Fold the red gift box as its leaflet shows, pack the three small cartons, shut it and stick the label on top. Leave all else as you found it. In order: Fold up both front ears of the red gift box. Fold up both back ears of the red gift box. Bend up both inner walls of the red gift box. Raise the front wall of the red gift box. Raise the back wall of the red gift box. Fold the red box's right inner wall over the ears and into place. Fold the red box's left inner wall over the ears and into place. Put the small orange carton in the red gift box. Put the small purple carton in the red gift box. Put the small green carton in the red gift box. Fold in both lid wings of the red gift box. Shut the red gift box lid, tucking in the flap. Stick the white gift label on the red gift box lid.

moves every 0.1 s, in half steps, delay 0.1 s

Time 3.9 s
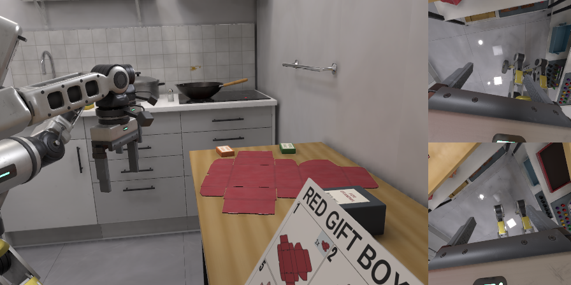C515 R448566431500600500474500404110e407524374 L433569511500600500474500404110e383529561

hold
E490503
E466511
E432522
E400532
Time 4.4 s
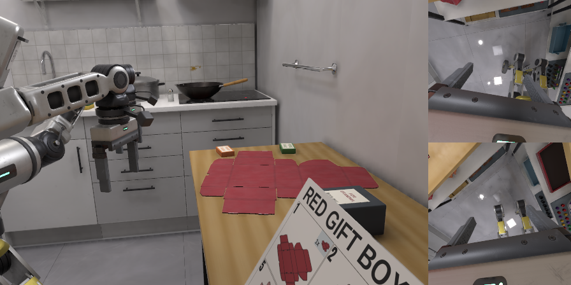C515 R448566432500600500474500404110e407524374 L433569511500600500474500404110e383529561

E380538
E378539
E393534
E424524
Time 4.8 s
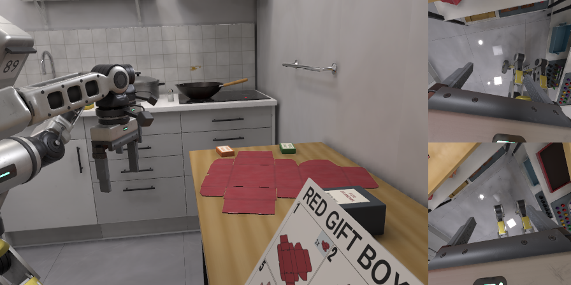C515 R448566431500600500474500404110e407524374 L433569511500600500474500404110e383529561

hold
hold
hold
hold
